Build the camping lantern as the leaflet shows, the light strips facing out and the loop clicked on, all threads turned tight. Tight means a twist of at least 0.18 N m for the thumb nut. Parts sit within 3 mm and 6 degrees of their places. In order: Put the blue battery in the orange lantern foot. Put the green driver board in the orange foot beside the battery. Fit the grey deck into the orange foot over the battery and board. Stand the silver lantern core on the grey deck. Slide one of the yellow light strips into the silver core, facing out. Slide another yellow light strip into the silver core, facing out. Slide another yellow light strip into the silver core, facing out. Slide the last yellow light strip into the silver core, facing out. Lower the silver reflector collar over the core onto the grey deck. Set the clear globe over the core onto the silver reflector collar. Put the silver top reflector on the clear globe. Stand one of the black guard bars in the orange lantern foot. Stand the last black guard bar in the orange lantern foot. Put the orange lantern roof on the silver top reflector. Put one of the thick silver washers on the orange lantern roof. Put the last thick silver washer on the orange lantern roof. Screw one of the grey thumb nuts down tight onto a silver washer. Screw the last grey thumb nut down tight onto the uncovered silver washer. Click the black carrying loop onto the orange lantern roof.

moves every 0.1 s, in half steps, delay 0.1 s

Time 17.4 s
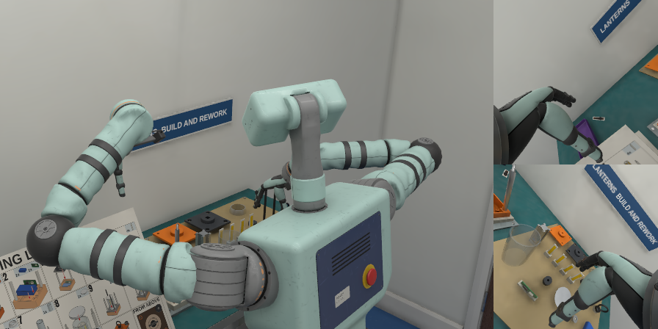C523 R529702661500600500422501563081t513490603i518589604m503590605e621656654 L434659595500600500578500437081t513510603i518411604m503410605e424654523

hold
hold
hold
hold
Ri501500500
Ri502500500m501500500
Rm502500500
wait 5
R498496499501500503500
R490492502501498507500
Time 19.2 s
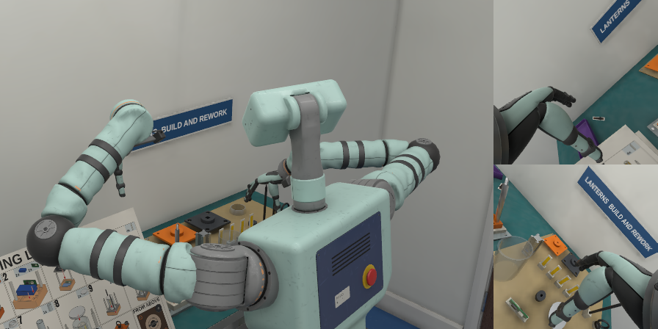C523 R520698665484599503421485559081t513490603i520589604m505590605e620657655 L434659595500600500578500437081t513510603i518411604m503410605e424654523

R428446519516482544500e486514513
R424434515521476548500e480520515 Le500504500
R421426507523470552500e475524518 Le500504500
R421418496529462554500e471522518
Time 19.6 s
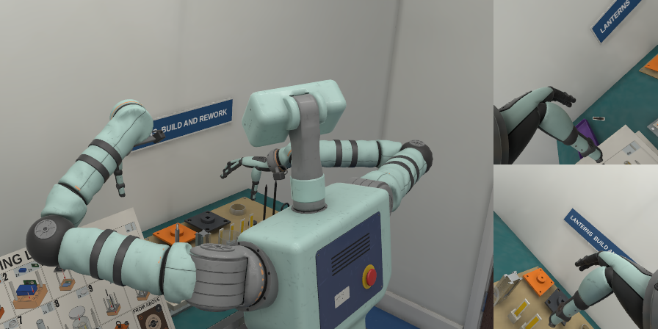C523 R502685669451586511423451541081t513490603i520589604m505590605e616660658 L434659595500600500578500437081t513510603i518411604m503410605e424653523

R424414480534456552500e464522522
R432416462539448550500e459520524
R444426443544440545500e453520523
R457444427547432538500e448514523
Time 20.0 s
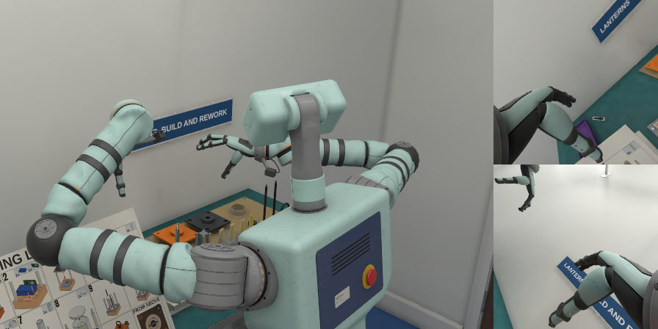C523 R486667662420560506440420494081t513490603i520589604m505590605e608663663 L434659595500600500578500437081t513510603i518411604m503410605e424654523

R472462414552428531500e444502524
R486494407555424519500e444498524
R501514411554422510500e440492522
R516538424555424498500
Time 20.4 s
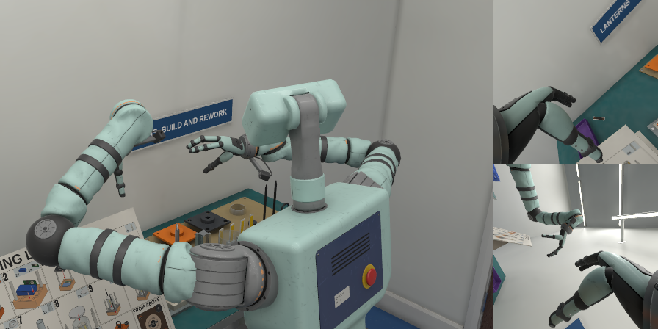C523 R482664642415549480473427437081t513490603i520589604m505590605e596662667 L434659595500600500578500437081t513510603i518411604m503410605e424653523

R527556442556426487500
R537564464555430478500
R547564488553438468500
R551558509552448461500e448464508
